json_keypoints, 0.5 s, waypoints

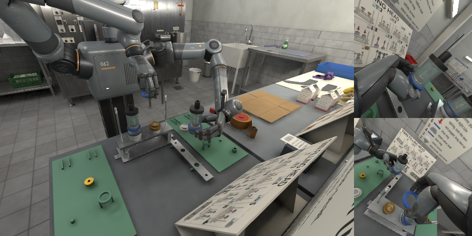R 354 32 267, 1 0 -100, 100 1 1, 50, tips 16 13 123, 27 79 125, 6 80 124, -13 42 57. L 527 146 156, -41 -89 -21, -91 42 1, 46, tips 16 -14 123, 26 -77 125, 6 -76 124, -14 -43 56. Base. Camera 891 -210 527, -68 49 -55, 56 83 4
{"right": {"points": [352.7, 31.3, 387.3, 319.4, 31.2, 266.9, 389.0, 31.8, 267.7], "thumb": [16.3, 13.4, 123.5], "index": [26.5, 79.5, 124.9], "middle": [5.6, 79.7, 124.4], "ring": [-13.5, 42.1, 57.4]}, "left": {"points": [576.8, 252.0, 180.8, 497.1, 159.7, 156.0, 557.0, 131.8, 155.5], "thumb": [15.5, -14.3, 123.4], "index": [26.3, -77.2, 124.8], "middle": [5.6, -76.4, 124.4], "ring": [-13.5, -42.6, 56.3]}, "base": [0.0, 0.0, 0.000]}

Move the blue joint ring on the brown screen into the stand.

{"right": {"points": [354.5, -42.9, 388.2, 328.4, -42.9, 267.9, 383.1, -42.5, 268.5], "thumb": [16.7, 20.4, 122.8], "index": [26.6, 76.0, 124.7], "middle": [5.6, 76.4, 123.8], "ring": [-13.3, 41.8, 58.2]}, "left": {"points": [576.4, 251.0, 182.7, 503.6, 155.5, 157.7, 549.9, 133.9, 157.3], "thumb": [20.5, -33.3, 120.4], "index": [25.4, -66.5, 122.5], "middle": [5.6, -68.1, 122.3], "ring": [-13.3, -41.9, 56.8]}}
